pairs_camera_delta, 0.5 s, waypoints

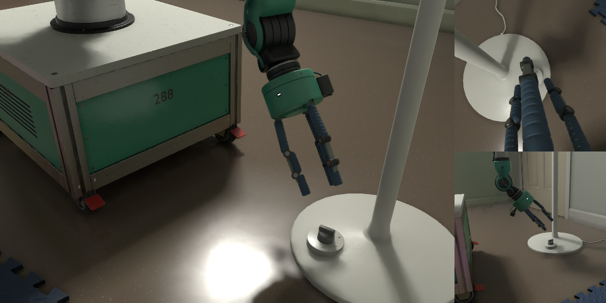R 174 53 802, 33 94 -11, -58 11 -81, 58. Camera 620, 0 -85 -53

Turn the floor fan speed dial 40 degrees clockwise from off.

position x=-2 y=-17 z=-7 rotation rx=-0.3 ry=+0.1 rz=+0.2
